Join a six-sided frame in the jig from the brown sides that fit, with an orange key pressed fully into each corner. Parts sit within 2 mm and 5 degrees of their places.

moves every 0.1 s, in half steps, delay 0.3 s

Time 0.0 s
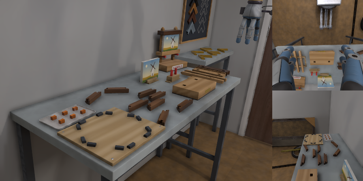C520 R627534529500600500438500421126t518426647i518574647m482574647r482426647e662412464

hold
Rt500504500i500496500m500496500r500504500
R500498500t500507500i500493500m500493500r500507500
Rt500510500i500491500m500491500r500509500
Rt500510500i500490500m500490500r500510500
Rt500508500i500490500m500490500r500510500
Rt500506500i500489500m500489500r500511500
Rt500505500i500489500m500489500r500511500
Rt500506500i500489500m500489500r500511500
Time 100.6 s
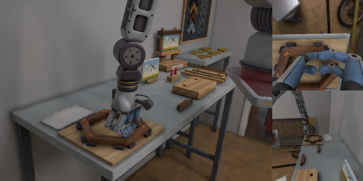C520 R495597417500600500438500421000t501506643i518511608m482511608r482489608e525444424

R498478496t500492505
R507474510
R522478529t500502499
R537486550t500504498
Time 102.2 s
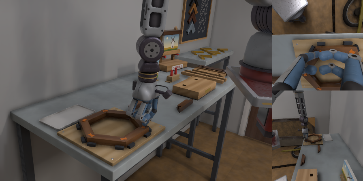C520 R510596436500600500438500421000t500502646i518511608m482511608r482489608e526440437

Rt500493504
Rt500492505
R496512498
R494502494t500491506
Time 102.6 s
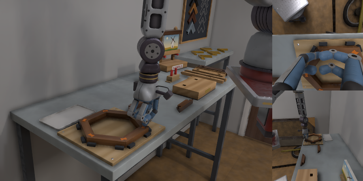C520 R511597437500600500438500421000t501506643i518511608m482511608r482489608e526440438

R493488492t500490506
R492480497t500489505
R491474511t500494502
R484478535t500503498
R476488559t500506497
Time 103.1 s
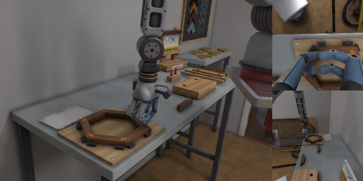C520 R510595436500600500438500421000t500500648i518511608m482511608r482489608e526439437

R467496576
R465500584
R469506576
R476510559
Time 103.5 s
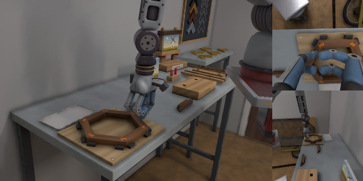C520 R507591443500600500438500421000t501498648i518511608m482511608r482489608e528436443

R486518533
R495522514
R500522504
R504518504
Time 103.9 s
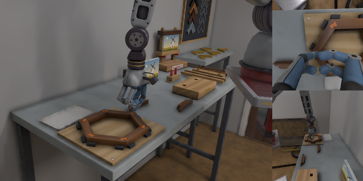C520 R501592458500600500438500421000t501500647i518511608m482511608r482489608e527438455

R504518506
R504520504
R502518502t500497502
Rt500495503
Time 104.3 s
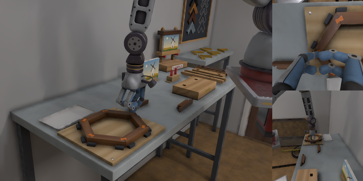C520 R501596460500600500438500421000t500502645i518511608m482511608r482489608e525441457

Rt500494504
Rt500493505
R498512496t500492505
R495502492t500490506
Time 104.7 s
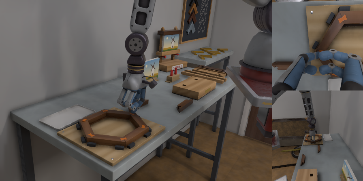C520 R501597461500600500438500421000t501506643i518511608m482511608r482489608e524442458

R493488490t500489506
R488478493t500490505
R484474499t500495502
R462480504t500503499
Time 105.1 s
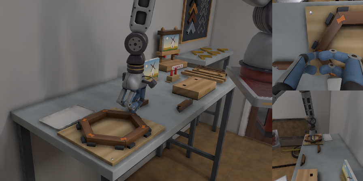C520 R501596460500600500438500421000t500502646i518511608m482511608r482489608e524442457

R439488508t500505498
R417496511t500505498
R409500512
R417506511t500501499
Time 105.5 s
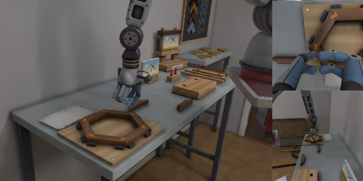C520 R495591460500600500438500421000t500496649i518511608m482511608r482489608e526439456

R437510508
R466518504
R486522501
R498522504
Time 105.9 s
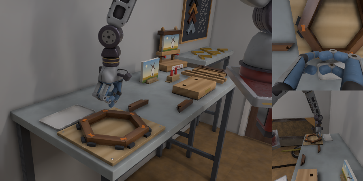C520 R478592463500600500438500421000t500500647i518511608m482511608r482489608e522445457

R502518506
R504518506
R504520504
R502518502
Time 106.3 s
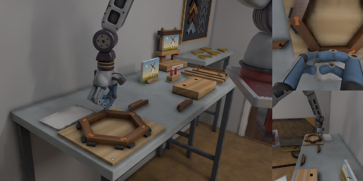C520 R475596464500600500438500421000t500502646i518511608m482511608r482489608e519449458

hold
hold
R496502494t500493504
R493488490
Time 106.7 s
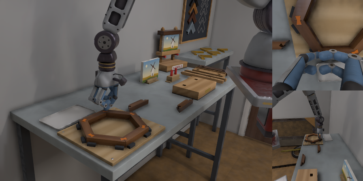C520 R476596465500600500438500421000t501505643i518511608m482511608r482489608e519450459

R491478487t500492504
R489474485t499497502
R478478469t500501500
R463486450t500503499
R448494435
